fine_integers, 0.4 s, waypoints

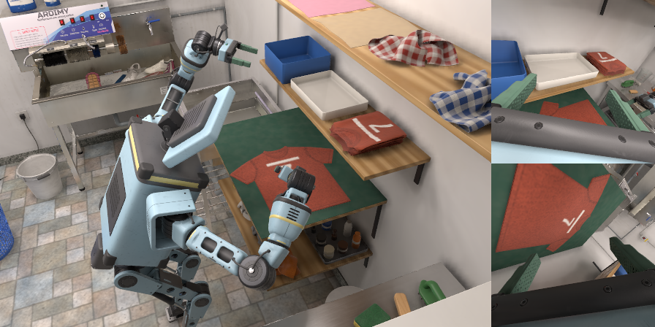R 505 -208 1111, 19 77 -60, -72 53 45, 110. L 512 217 1397, 81 -53 -24, -54 -84 -1, 110. Base. Camera 45 -1214 2092, 21 74 -64, 95 -32 -5
50468,-20773,111147,-8668,22776,9970,11000,51166,21713,139718,21437,-6407,16767,11000,0,0,0

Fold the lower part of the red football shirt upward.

51292,-17668,105694,-14203,23072,6605,11000,51181,21714,139611,21438,-6407,16764,11000,-1,1,3
